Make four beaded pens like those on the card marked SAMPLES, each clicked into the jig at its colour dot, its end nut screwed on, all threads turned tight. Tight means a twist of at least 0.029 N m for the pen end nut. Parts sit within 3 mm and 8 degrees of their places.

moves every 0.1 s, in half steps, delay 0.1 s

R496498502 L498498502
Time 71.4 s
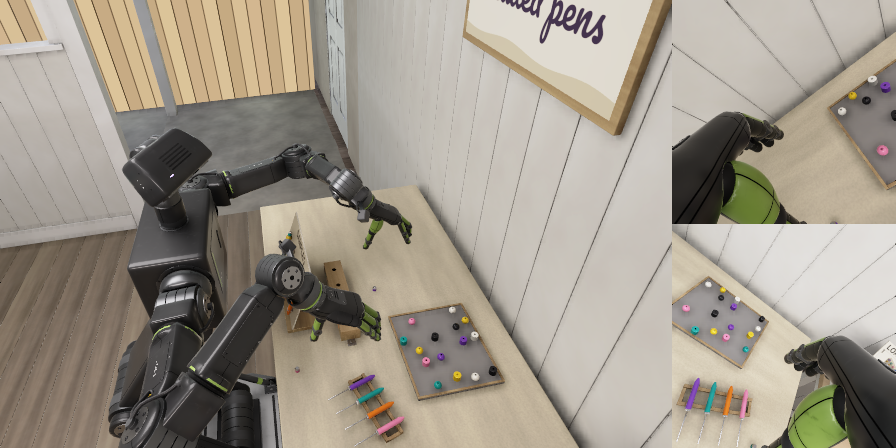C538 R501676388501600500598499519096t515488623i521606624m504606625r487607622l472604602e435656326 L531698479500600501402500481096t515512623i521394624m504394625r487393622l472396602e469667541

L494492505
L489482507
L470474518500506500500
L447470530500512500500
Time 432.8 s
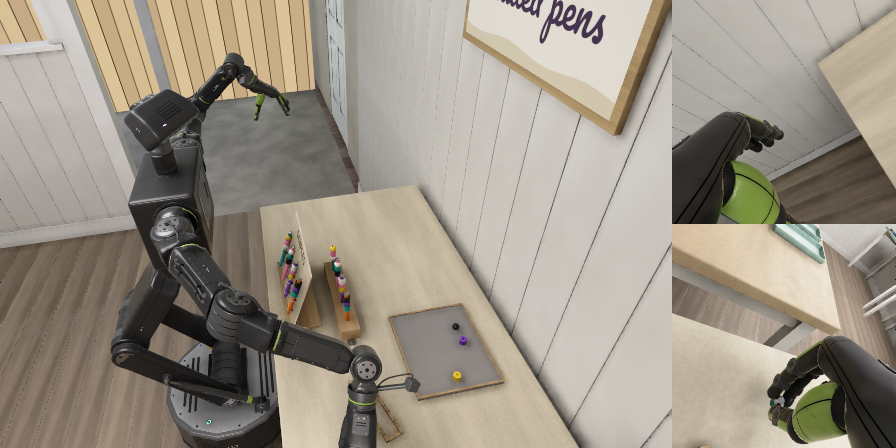C538 R512746359501600501485501401003t514537624i524555626m506555625r490540561l479540555e443675399 L436671635500600501404500471096t515512623i521394624m504394625r487393622l472396602e357671647

R491430563500470500500
R490442568500464500500t502509497r500501497l500501498
R490456568500462500500
R492464567500462500500
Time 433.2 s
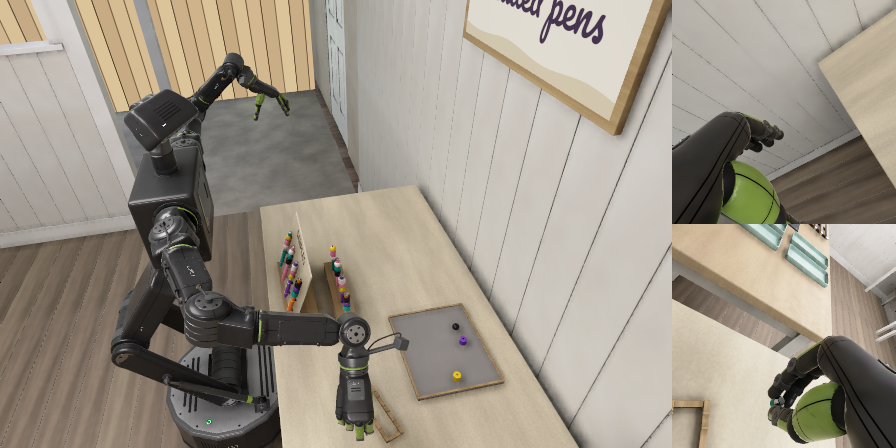C538 R510731371501600500505500400003t514537625i524555626m506555625r491540559l479540553e432670392 L436671635500600500404500471096t515512623i521394624m504394625r487393622l472396602e357671647

R492468567500464500500
R492470569502462502500r499501499l500501499
R490470572502462502500
R490472572500462500500
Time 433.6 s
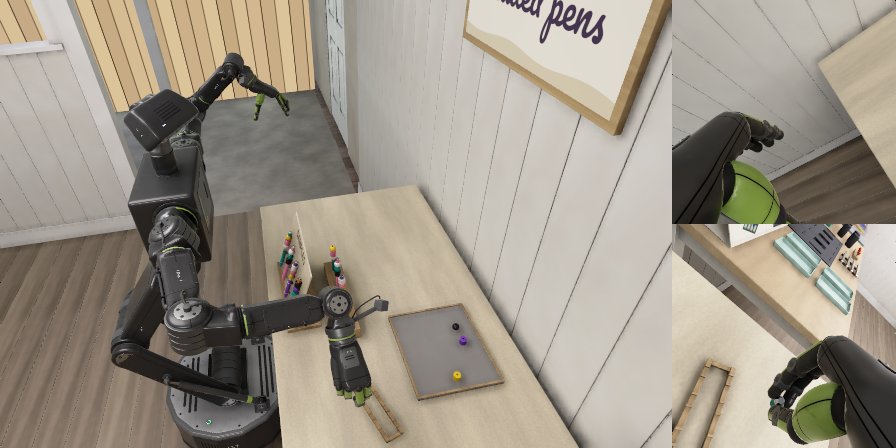C538 R509724386501600500533500406003t514537624i524556626m506555625r490541557l479541552e425671389 L436671635500600500404500471096t515512623i521394624m504394625r487393622l472396602e357671647

R490474572500464500500
R490476572502464500500
R492478571502462500500
R492480571500462500500
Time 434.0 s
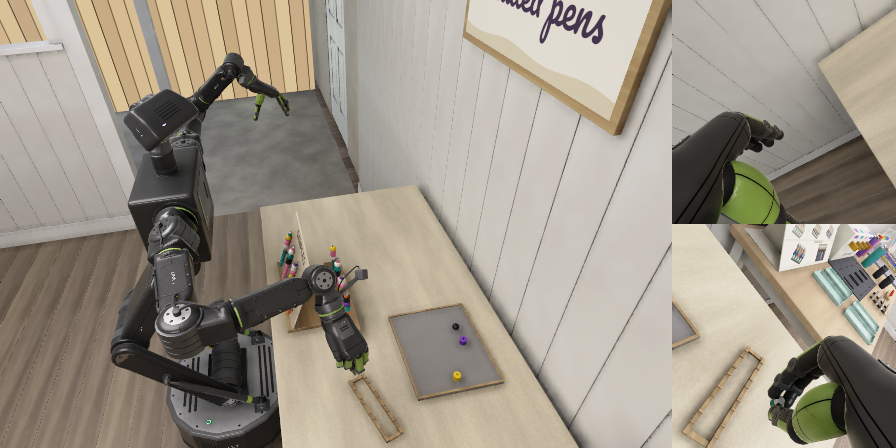C538 R506719402501600500558499418003t514537624i524556626m506555625r490542556l478542551e422672387 L436671635500600500404500471096t515512623i521394624m504394625r487393622l472396602e357671647

R490480574500462500500
R490480574502462500500
R490482574502464500500e502488504
R490484574500464500500
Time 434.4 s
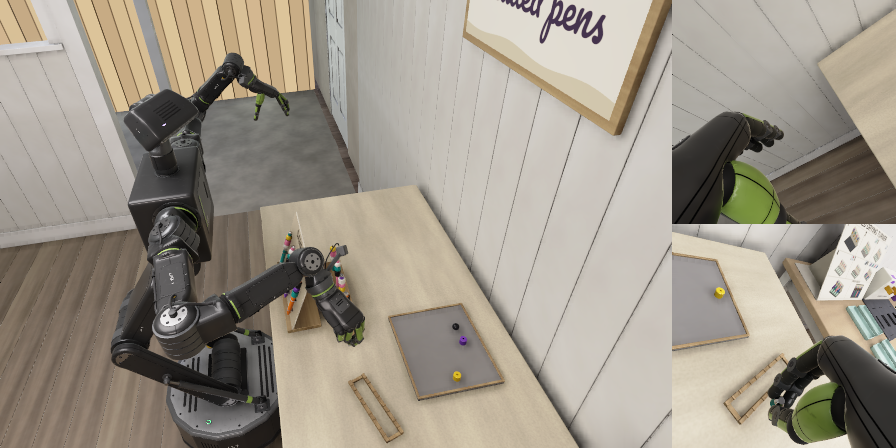C538 R504715417502600500579499438003t514537624i524556626m506555625r490542556l478542551e422671387 L436671635500600500404500471096t515512623i521394624m504394625r487393622l472396602e357671647

R492484573500462500500
R490488572500462502500
R490488574502462502500
R490488574502462500500
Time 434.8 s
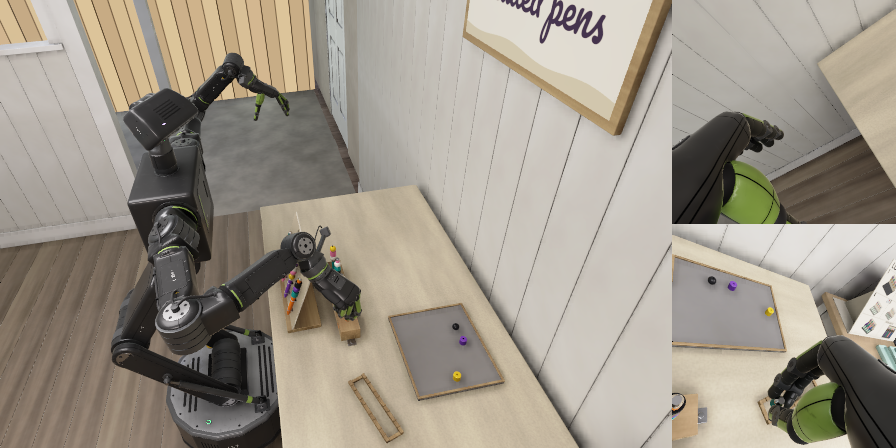C538 R502712433501600500593499463003t514537624i524556626m506555625r490542556l478542551e424669388 L436671635500600500404500471096t515512623i521394624m504394625r487393622l472396602e357671647

R490490574500464500500
R490490574500464500500
R490492574502462500500e522478514
R490494574502462500500e524478515
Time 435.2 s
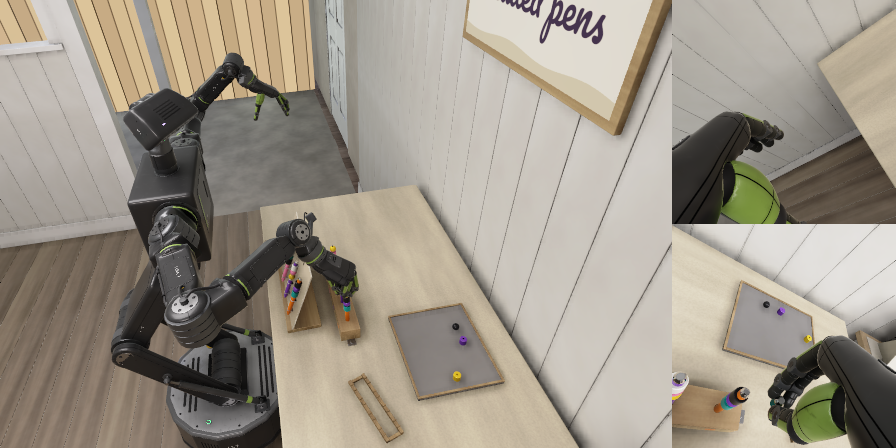C538 R500709450501600500599499490003t514537624i524556626m506555625r490542556l478542551e429666390 L436671635500600500404500471096t515512623i521394624m504394625r487393622l472396602e357671647

R490494574502464500500
R490498574500464500500
R490498574500462500500
R490500574502462500500
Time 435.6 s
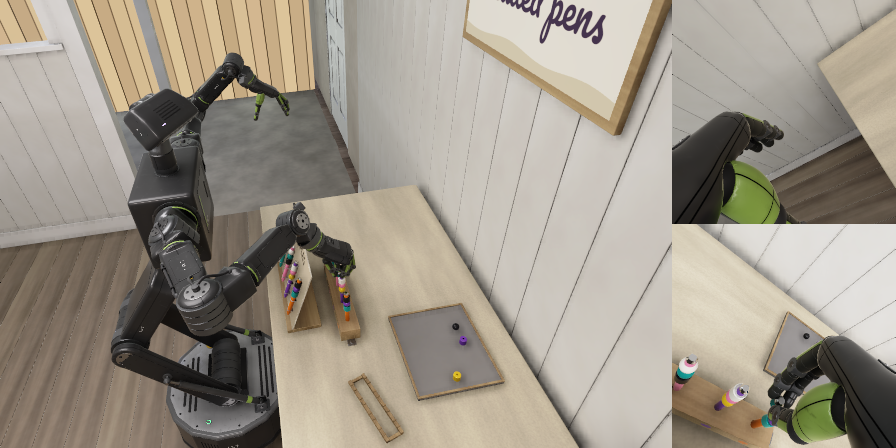C538 R498709466501600500598499518003t514537624i524556626m506555625r490542556l478542551e435662394 L436671635500600500404500471096t515512623i521394624m504394625r487393622l472396602e357671647

R490500574502462500500
R490500574502462500500
R491500578502464500500e541480538
R489502582502464500500e543478543
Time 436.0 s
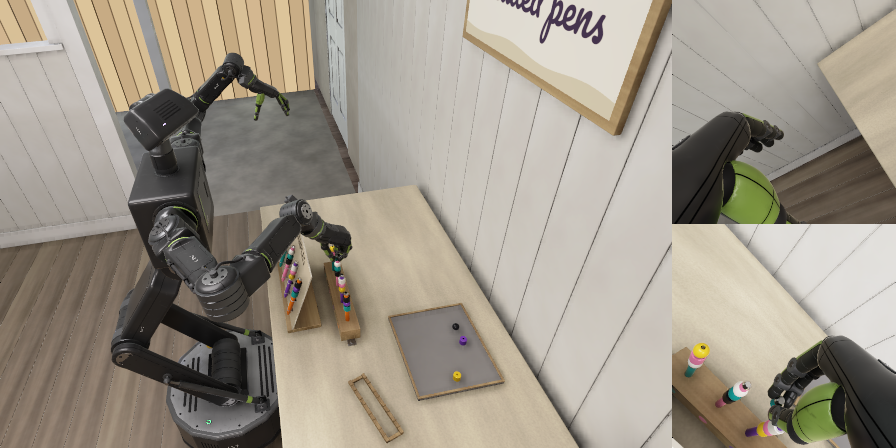C538 R495709483501600500589499545003t514537624i524556626m506555625r490542556l478542551e443659400 L436671635500600500404500471096t515512623i521394624m504394625r487393622l472396602e357671647

R487502584500468498500
R489506580500478498500
R491508561502488500500t501508497i499493497m500497499r500501499
R494508539502494500500
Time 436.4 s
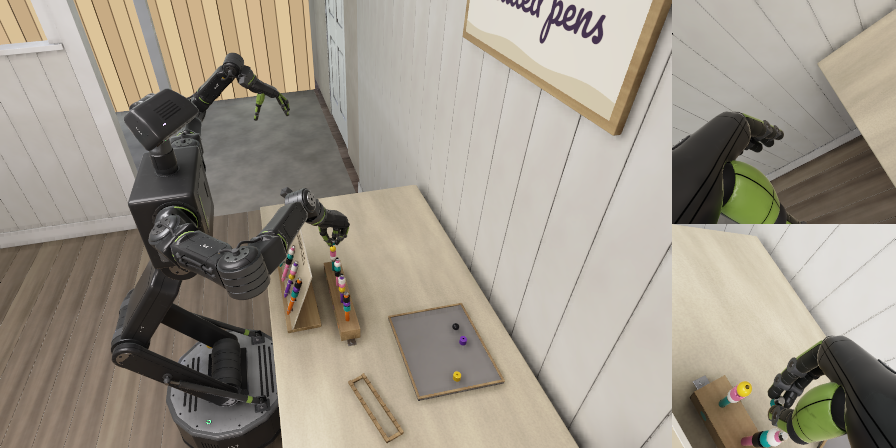C538 R493710501501600500577499564003t514537624i524556626m506555625r490542556l478542551e453655411 L436671635500600500404500471096t515512623i521394624m504394625r487393622l472396602e357671647

R496504519
R496502504
hold
R498498496
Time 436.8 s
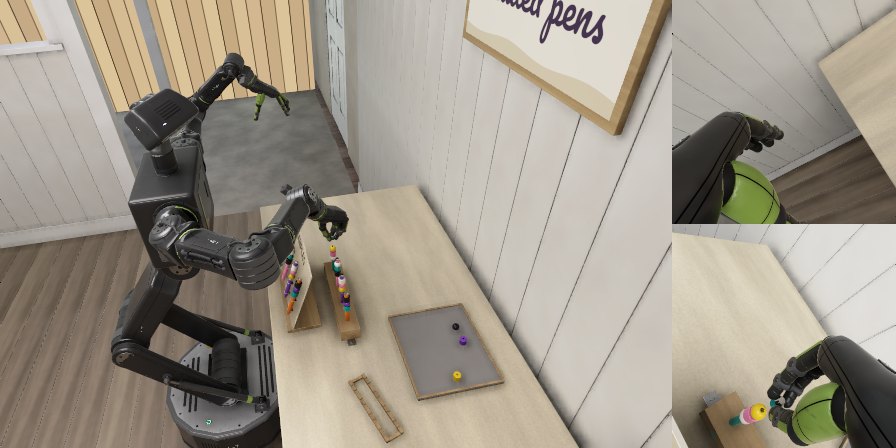C538 R492712507501600501575499566003t514537624i524554625m506555625r490543556l478542551e456655415 L436671636500600500404500471096t515512623i521394624m504394625r487393622l472396602e357671647

hold
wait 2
R497498494
hold
hold
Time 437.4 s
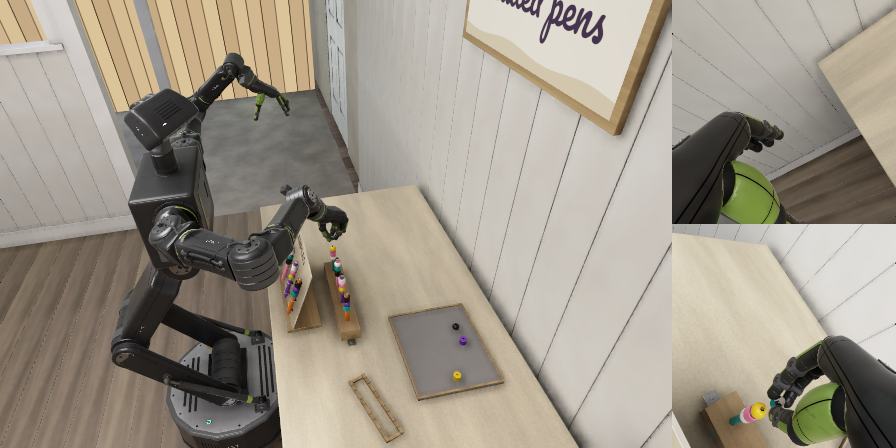C538 R492712506501600501575498566003t514537624i524554625m506555625r490543556l478542551e456655415 L436671636500600500404500471096t515512623i521394624m504394625r487393622l472396602e357671647

hold
R500512498
R500526498
R498526498
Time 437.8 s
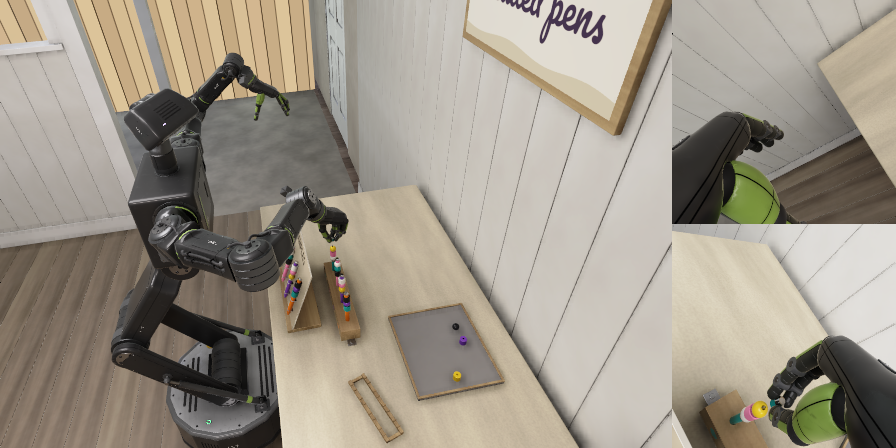C538 R492714506501600501575498566003t514537624i524554625m506555625r490543556l478542551e456656415 L436671636500600500404500471096t515512623i521394624m504394625r487393622l472396602e357671647

R498518498
R498512498
R498510496t503508498i498494498
hold
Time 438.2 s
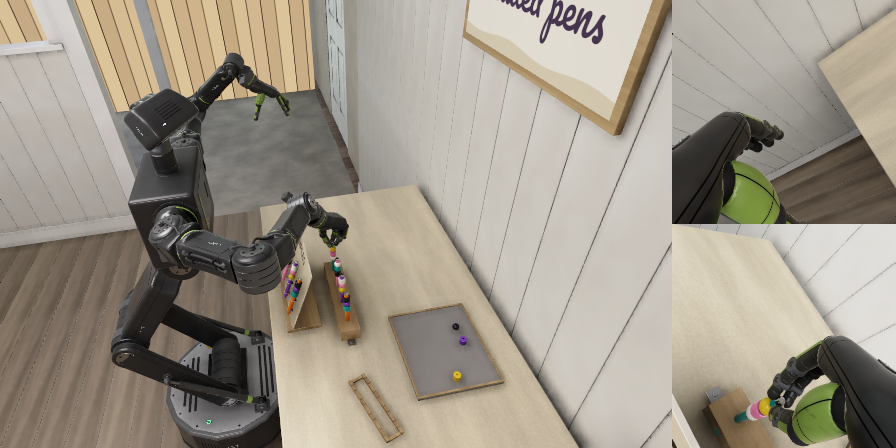C538 R492718506501600501575498566003t514537624i524554625m506555625r490543556l478542551e457658415 L436671635500600500404500471096t515512623i521394624m504394625r487393622l472396602e357671647

hold
hold
R500500498500530500500e508486515
R498500498500562500500
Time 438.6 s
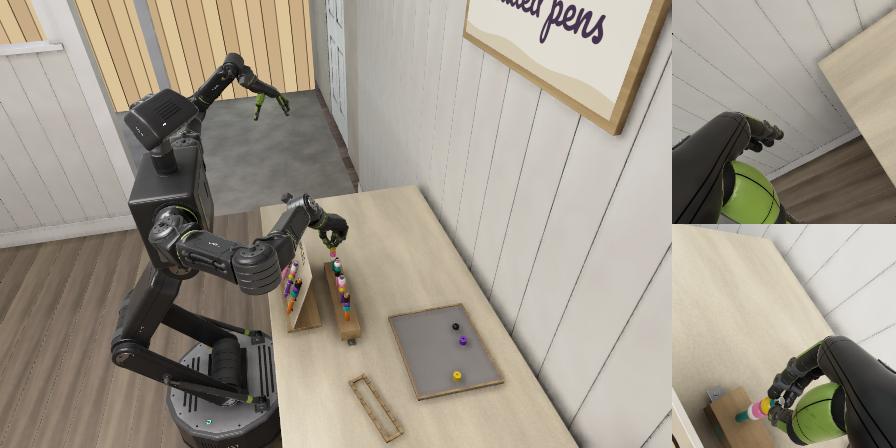C538 R492718506501600501577499564003t515537624i524555625m506554625r490543556l478542551e457658415 L436671635500600500404500471096t515512623i521394624m504394625r487393622l472396602e357671647

R496500500500586500500
R498500500500602500500
R498500500500608500500
R498500500500610500500e540484604
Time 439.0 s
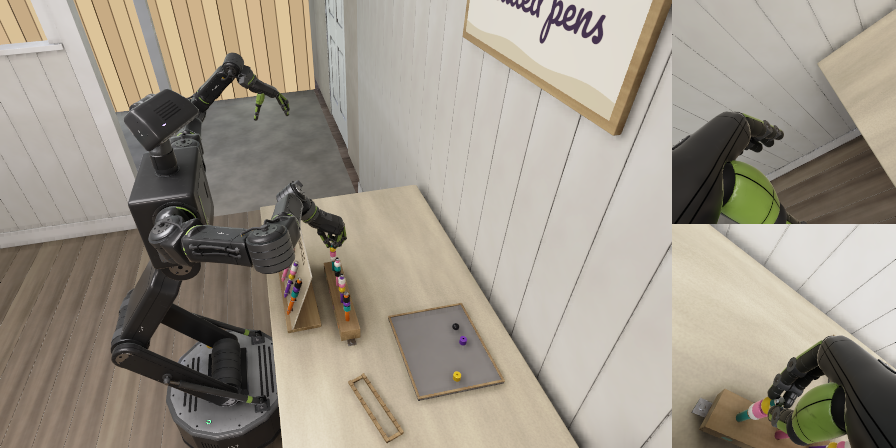C538 R492719506501600501600499503003t514537624i524555625m506554625r490543556l478542551e463655427 L436671636500600500404500471096t515512623i521394624m504394625r487393622l472396602e357671647

R498498498500610500500
R498500498498610502500e520476604
R498500498498610502500e502448606
R498498498500612500500e493450599
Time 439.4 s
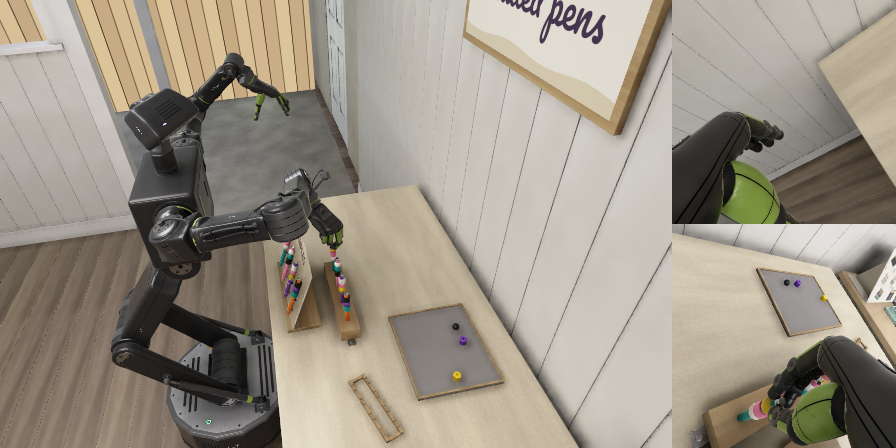C538 R492719506501600501571500429003t514536624i524554625m506554625r490543556l478542551e469651448 L436671635500600500404500471096t515512623i521394624m504394625r487393622l472396602e357671647

R498498498500610500500e493474579
R498498498500608502500
R500498498500608500500
R500498496502608500500e510528521
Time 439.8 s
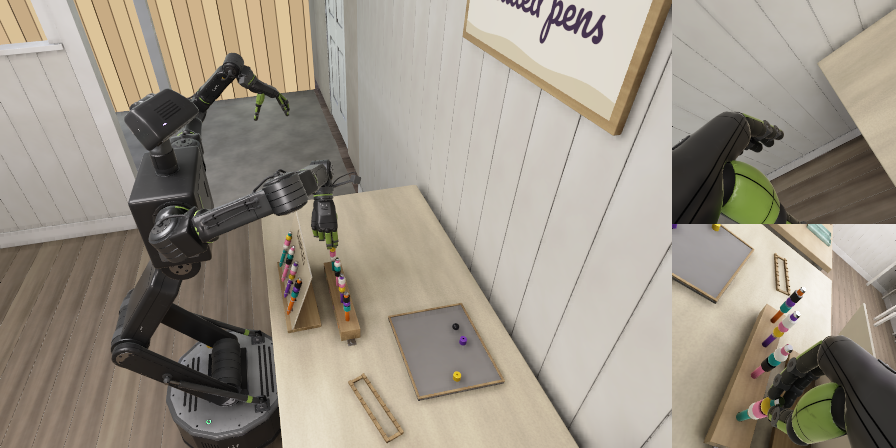C538 R492719507501600501496501400003t514536624i524554625m506554625r490543556l478542551e469646465 L436672636500600500404500471096t515512623i521394624m504394625r487393622l472396602e357671647

R500498496502608500500
R500498498502610500500
R498498498502608500500
R498498496502608500500e506514465
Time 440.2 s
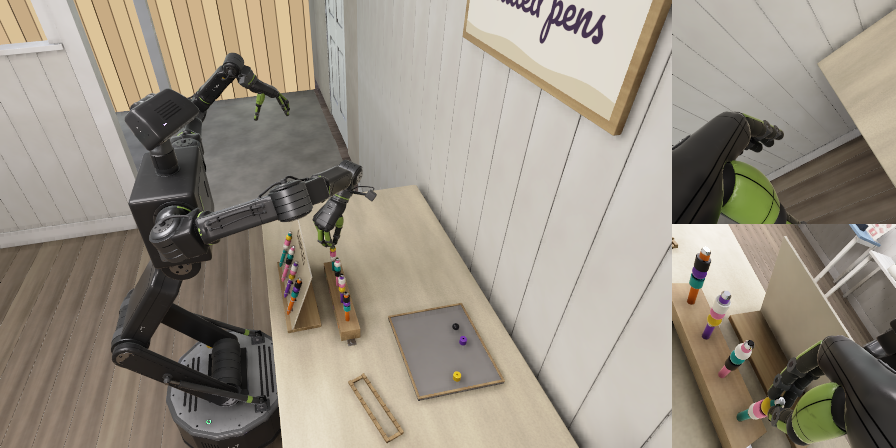C538 R492719507502600501424502435003t514536624i524554625m506554625r490543556l478542551e471652466 L436671635500600500404500471096t515512623i521394624m504394625r487393622l472396602e357671647

R500500496502608502500
R500498496502610502500
R500498496502610500500
R499498494502608500500
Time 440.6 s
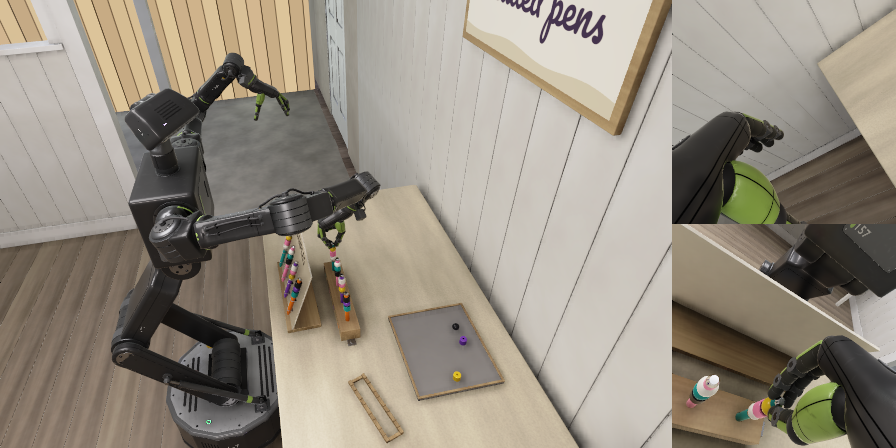C538 R493719507501600500402501521003t515536624i524554625m506554625r490543556l478542551e471654451 L436671635500600500404500471096t515512623i521394624m504394625r487393622l472396602e357671647

R497498494502608500500
R498498496502608500500
R498498496502608498500t501509497
R498498496500610498500e453472421
